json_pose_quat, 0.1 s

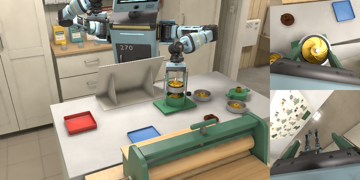R 403 -160 397, 0 0 -100, 0 -100 0, 110. L 553 332 148, 50 6 -87, 13 -99 1, 83. Base. Camera 1927 348 794, -88 -16 -45, -18 98 -2
{"right": {"position": [0.403, -0.160, 0.397], "rotation": [0.002, -1.000, 0.001, 0.000], "gripper": 0.110}, "left": {"position": [0.553, 0.332, 0.148], "rotation": [0.011, -0.964, -0.066, -0.259], "gripper": 0.083}, "base": [0.000, 0.000, 0.000]}

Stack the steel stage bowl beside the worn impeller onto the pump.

{"right": {"position": [0.402, -0.160, 0.398]}, "left": {"position": [0.552, 0.332, 0.126], "rotation": [0.011, -0.963, -0.065, -0.260], "gripper": 0.092}}
